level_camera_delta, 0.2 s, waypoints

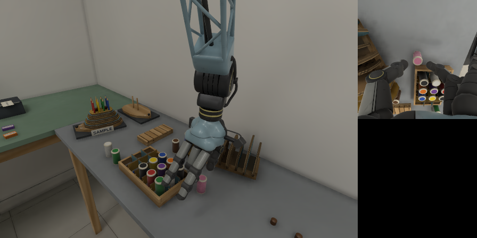R 81 390 433, -2 100 -3, -71 -4 -71, 46, tips 0 -36 176, 30 124 157, 0 33 178, -30 123 159. Base. Camera 477, 1 45 89, 100 -2 0

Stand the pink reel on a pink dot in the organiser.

R499511500500500500491t500505500i500500500m500495500r500502498 B500500500
